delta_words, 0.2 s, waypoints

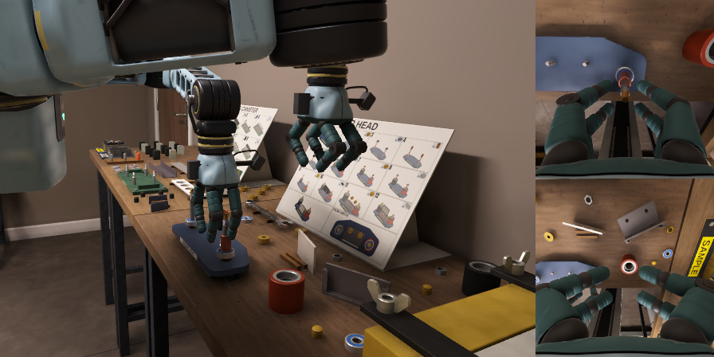R 88 129 639, 0 100 0, 47 0 -88, 31, tips 19 -24 109, 19 23 109, -19 23 109, -19 -23 109. L -83 242 692, 0 100 0, 47 0 -88, 30, tips 19 23 131, 19 -23 131, -19 -23 131, -19 22 131. Base. Camera 334, 1 21 98, 100 -3 0

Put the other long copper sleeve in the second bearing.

R right 0 close 1t500501500i500500500m500500500r500500500 L right 3 up 51 away 12 tipaway 0 close 1t500500500i500500500m500500500r500500500 B500500500
